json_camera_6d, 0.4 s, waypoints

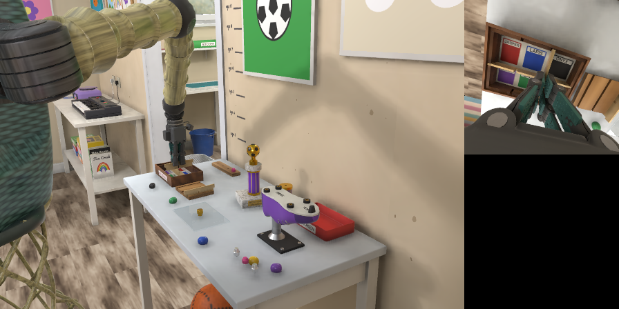R -215 26 1672, 4 95 30, 49 25 -84, 3. Base. Camera 1344, -3 -96 -29
{"arm": {"position": [-0.215, 0.026, 1.672], "rotation": [0.871, -0.178, 0.458, 0.490, 0.245, -0.837], "gripper": 0.003}, "base": [0.000, 0.000, 0.000]}

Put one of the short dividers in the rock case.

{"arm": {"position": [-0.214, 0.029, 1.674], "rotation": [0.875, -0.179, 0.449, 0.482, 0.240, -0.843], "gripper": 0.000}, "base": [0.000, 0.000, 0.000]}
